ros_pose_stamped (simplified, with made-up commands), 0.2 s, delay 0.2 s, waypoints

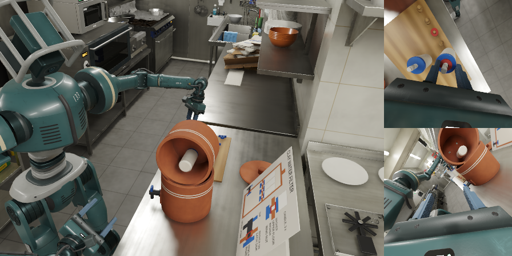R 378 -112 217, -15 99 0, 78 12 -62, 72. L 260 603 147, -9 -23 -97, -89 46 -3, 37. Base. Camera 923 -566 919, -42 75 -51, 86 51 4
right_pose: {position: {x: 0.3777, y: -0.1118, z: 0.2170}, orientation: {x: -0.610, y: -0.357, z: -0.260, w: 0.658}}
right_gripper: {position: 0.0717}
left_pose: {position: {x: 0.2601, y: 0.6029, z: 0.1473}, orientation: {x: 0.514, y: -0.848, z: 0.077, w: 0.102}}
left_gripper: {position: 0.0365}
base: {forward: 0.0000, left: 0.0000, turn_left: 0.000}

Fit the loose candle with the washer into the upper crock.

right_pose: {position: {x: 0.3090, y: -0.1895, z: 0.2078}, orientation: {x: -0.519, y: -0.460, z: -0.456, w: 0.558}}
left_pose: {position: {x: 0.2382, y: 0.4818, z: 0.1500}, orientation: {x: 0.406, y: -0.881, z: 0.209, w: 0.120}}
left_gripper: {position: 0.0003}
base: {forward: -0.0003, left: 0.0001, turn_left: 0.000}
